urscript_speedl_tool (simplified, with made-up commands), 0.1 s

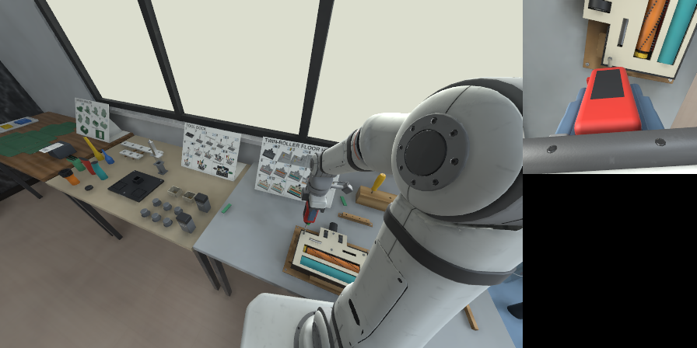R 181 534 392, 0 100 0, -10 0 -99, 42. Base. Camera 735, 0 66 75, 100 0 0

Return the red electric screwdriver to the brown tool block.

speedl(in_tool([0.008, -0.002, -0.030, 0.00, 0.00, 0.00]), a=5)
rq_move(181)
set_base([0.000, 0.000, 0.00])
